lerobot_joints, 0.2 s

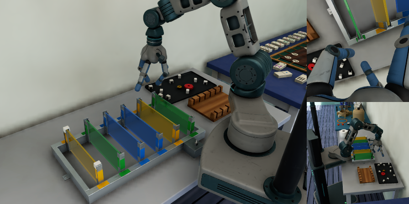R joints 67 -63 20 104 -3 56 -2, 503 -168 139, 0 3 -100, 100 2 0, 28, tips 0 -24 157, 124 0 138, 0 24 157, -124 0 138. Torso joints 584. Base. Camera 1 741 692, 40 -74 -54, -87 -49 2
{"j1.pos": 67.3, "j2.pos": -63.2, "j3.pos": 19.9, "j4.pos": 104.0, "j5.pos": -3.4, "j6.pos": 56.4, "j7.pos": -2.2, "grip.pos": 18, "thumb_x.pos": 0.0, "thumb_y.pos": -23.6, "thumb_z.pos": 157.2, "index_x.pos": 123.8, "index_y.pos": 0.0, "index_z.pos": 138.4, "middle_x.pos": 0.0, "middle_y.pos": 23.6, "middle_z.pos": 157.0, "ring_x.pos": -124.0, "ring_y.pos": 0.0, "ring_z.pos": 138.2, "t1.pos": 584.3, "forward.pos": 0.0, "left.pos": 0.0, "turn_left.pos": 0.0}

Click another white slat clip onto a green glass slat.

{"j1.pos": 72.6, "j2.pos": -62.4, "j3.pos": 23.8, "j4.pos": 104.0, "j5.pos": -2.4, "j6.pos": 52.6, "j7.pos": 0.3, "grip.pos": 18, "thumb_x.pos": 0.0, "thumb_y.pos": -23.2, "thumb_z.pos": 157.1, "index_x.pos": 124.0, "index_y.pos": 0.0, "index_z.pos": 137.9, "middle_x.pos": 0.0, "middle_y.pos": 23.9, "middle_z.pos": 157.2, "ring_x.pos": -123.8, "ring_y.pos": 0.0, "ring_z.pos": 138.0, "t1.pos": 584.3, "forward.pos": 0.3, "left.pos": 0.0, "turn_left.pos": 0.0}
